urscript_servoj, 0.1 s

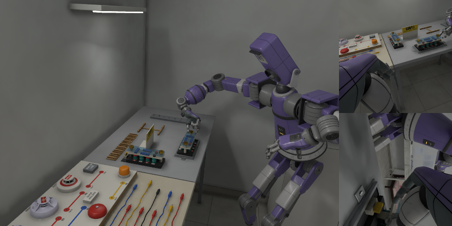R joints 101 85 -102 82 -23 82 -2, 388 -360 886, 51 62 -59, -74 67 6, 14, tips 15 26 125, 15 67 125, 6 43 76, -10 40 66. L joints 109 96 -69 115 130 -72 -15, 361 297 1062, -27 -32 -91, -76 65 0, 96, tips 15 12 123, 21 -106 124, 4 -106 125, -13 -107 122. Torso joints 406. Base. Camera 1233 985 1582, -42 -84 -35, -90 43 5
servoj([1.7690, 1.4856, -1.7842, 1.4395, -0.4014, 1.4332, -0.0317]) # right
rq_move(218) # right
set_thumb([0.015, 0.026, 0.125]) # right
set_index([0.015, 0.067, 0.125]) # right
set_middle([0.006, 0.043, 0.076]) # right
set_ring([-0.010, 0.040, 0.066]) # right
servoj([1.9047, 1.6769, -1.2119, 2.0070, 2.2620, -1.2520, -0.2563]) # left
rq_move(0) # left
set_thumb([0.015, 0.012, 0.123]) # left
set_index([0.021, -0.106, 0.124]) # left
set_middle([0.004, -0.106, 0.125]) # left
set_ring([-0.013, -0.107, 0.122]) # left
set_torso([0.406])
set_base([0.000, 0.000, 0.0000])

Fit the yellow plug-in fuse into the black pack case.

servoj([1.8190, 1.5897, -1.7210, 1.5166, -0.4372, 1.5021, 0.0568]) # right
rq_move(219) # right
set_index([0.015, 0.068, 0.125]) # right
set_middle([0.006, 0.043, 0.075]) # right
servoj([1.9092, 1.6785, -1.2065, 2.0085, 2.2638, -1.2566, -0.2524]) # left
set_torso([0.404])
